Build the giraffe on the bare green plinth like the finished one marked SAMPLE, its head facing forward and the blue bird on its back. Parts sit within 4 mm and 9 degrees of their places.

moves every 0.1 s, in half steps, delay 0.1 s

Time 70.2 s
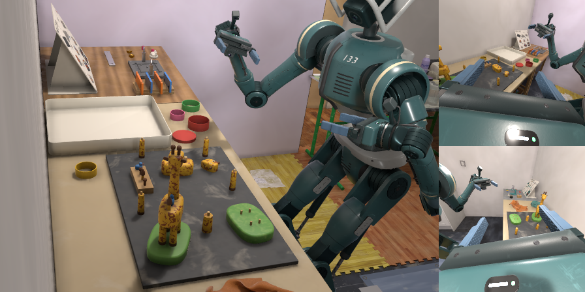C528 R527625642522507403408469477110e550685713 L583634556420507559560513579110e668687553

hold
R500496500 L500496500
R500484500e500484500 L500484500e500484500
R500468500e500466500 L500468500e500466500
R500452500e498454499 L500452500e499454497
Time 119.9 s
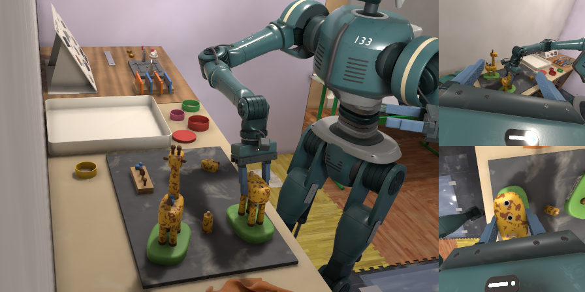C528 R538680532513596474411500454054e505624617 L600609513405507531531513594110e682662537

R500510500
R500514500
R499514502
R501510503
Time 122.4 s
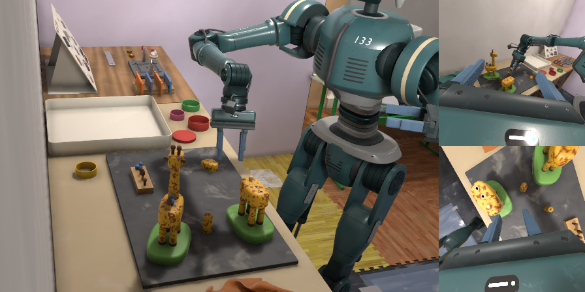C528 R520664544503594467400500491045e496617634 L600609513405507531531513594110e682662537

R413544563496556500500
R411542564495556502500
R411542564495556502500
R413542563495556502500
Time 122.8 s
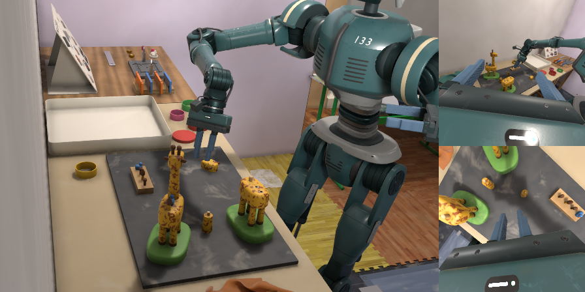C528 R502672557489593466405500532023e494620650 L600609513405507531531513594110e682662537

R412542565497556503500
R412542566497556503500
R412540566496556505500
R414540567498556506500e507506533
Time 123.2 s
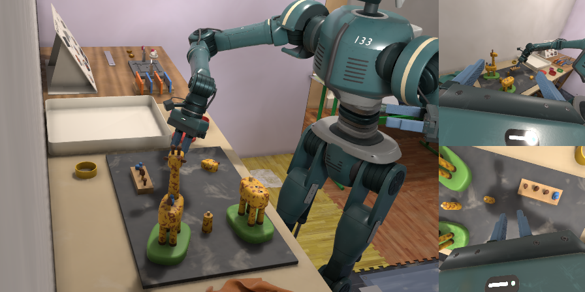C528 R481682571472592472429501571023e496624661 L600609513405507531531513594110e682662537

R414540565498554506500e506504524
R420536561498550506500
R438530549499540504500
R456520536499530502500
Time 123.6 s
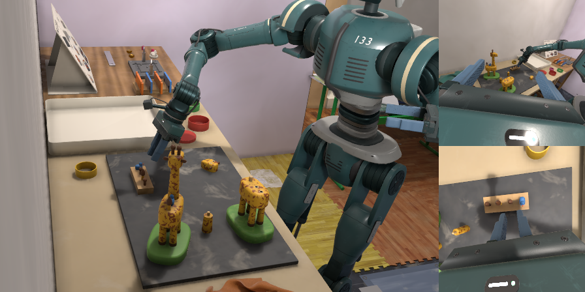C528 R464690584460590483460500592023e497625666 L600609513405507531531513594110e682662538

R478510517
hold
R500500500499500502500
hold
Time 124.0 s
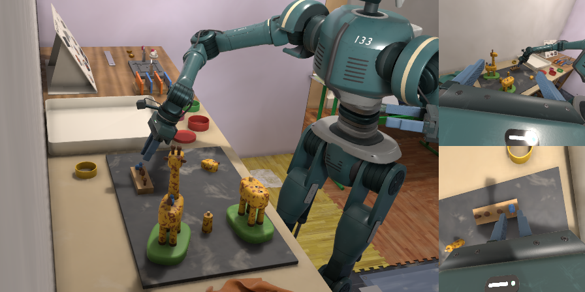C528 R460692588459590487469500595023e498626667 L600609513405507531531513594110e682662538

hold
R494508498501498498500
R487518495501496498500
R483530493
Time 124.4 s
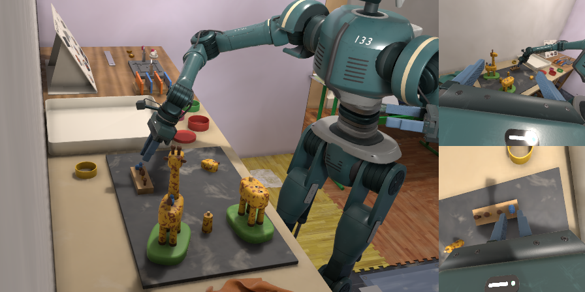C528 R459693587459590486469500595023e498626667 L600609513405507531531513594110e682662538

R483534493
R485532494
R488524497
R494514498
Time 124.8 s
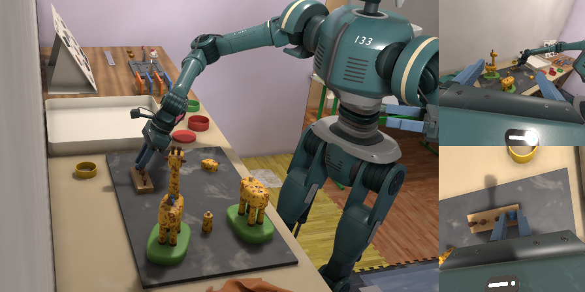C528 R456699586459590486468500595023e498629664 L600609513405507531531513594110e682662538

hold
hold
R500500500502500501477
hold
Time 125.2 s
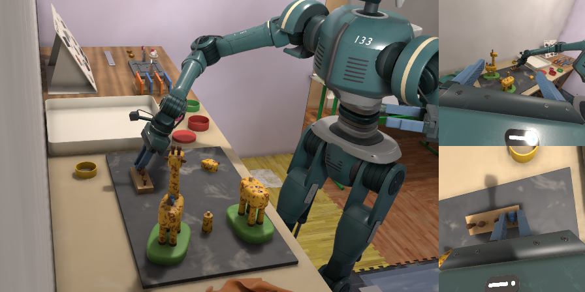C528 R455701586459590486468500595021e498630663 L600609513405507531531513594110e682662538

hold
hold
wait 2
R500474500
R503450497498498499500
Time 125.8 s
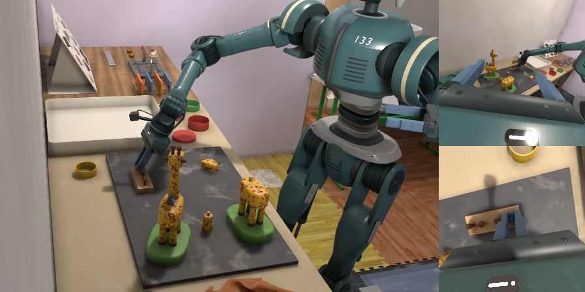C528 R455701586459590487468499595014e498630663 L600609513405507531531513594110e682662538

R518434486498488499500
R541434473500476500500
R562438458500462500500
R579452447500452500500e493478497
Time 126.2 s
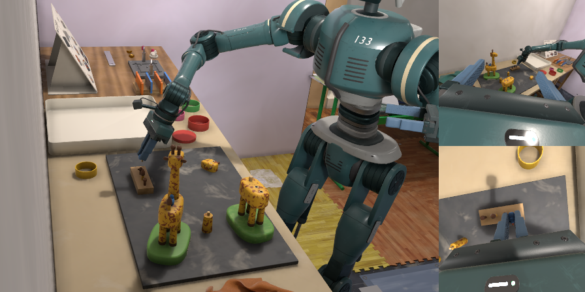C528 R459689583460590482460500592014e497625665 L600609513405507531531513594110e682662538

R587460442500446500500
R590460439500444500500
R592460439501444498500
R592460439501444498500
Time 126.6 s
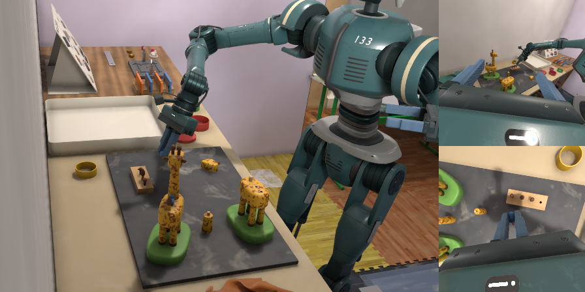C528 R477680572469590469429500571014e496622664 L600609513405507531531513594110e682662538

R593460442501446498500
R593458442500446500500
R592458441500446500500
R591460443500446500500e495482447
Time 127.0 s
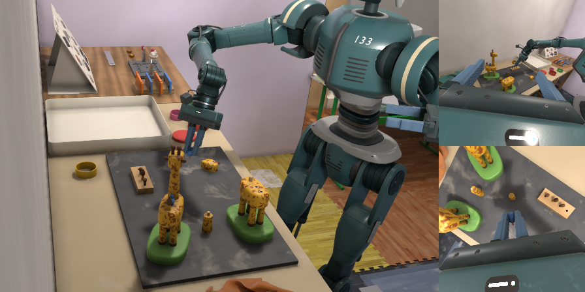C528 R496671560483590460407500537014e495620657 L600609513405507531531513594110e682662538

R593460442501444498500
R595460445501444498500
R592460446501446498500
R589462449500446500500
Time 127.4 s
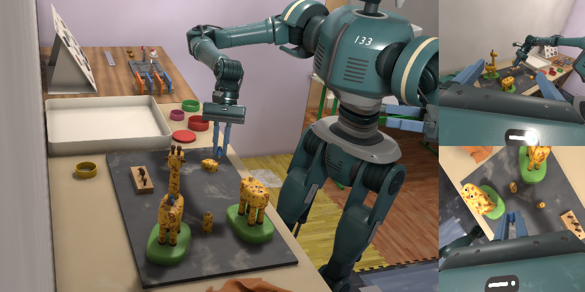C528 R516662548501590457400500498014e494617644 L600609513405507531531513594110e682662538

R582478455500446500500
R571496461500450500500
R552524471500466500500
R534544479
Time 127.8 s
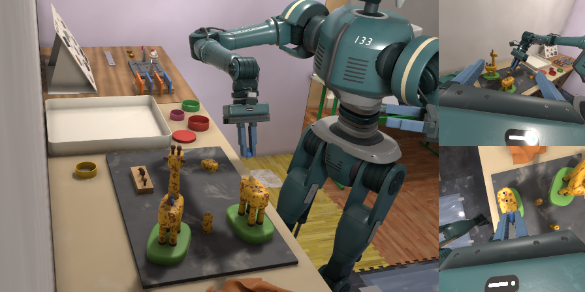C528 R533658539517590461408500460014e497616631 L600609513405507531531513594110e682662538

R517550489
R506542496498500499500
R503524499
R500508500500500500500
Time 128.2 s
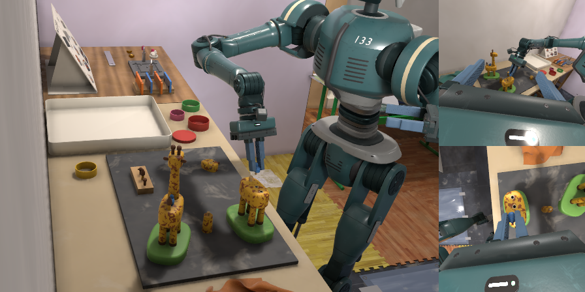C528 R538666536520590461411500455014e499620627 L600609513405507531531513594110e682662538

hold
R500500500
R501500498
R501502486
R504506474
